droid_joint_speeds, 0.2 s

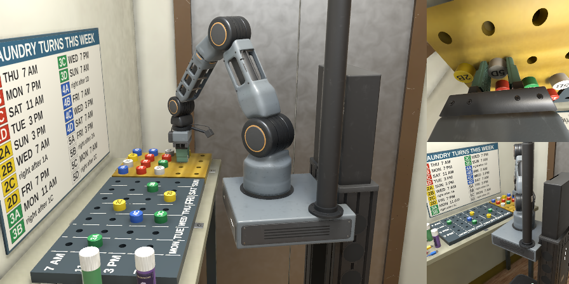R joints 52 22 121 0 37 -41, 296 -301 38, 0 0 -100, 19 98 0, 32. Torso joints 540. Base. Camera 328 1158 540, -9 -95 -29, -99 10 -2

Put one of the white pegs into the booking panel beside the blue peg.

[0.00, -0.07, -0.01, 0.00, 0.08, 0.00, 0.76, 0.000, 0.000, 0.000, 0.00]
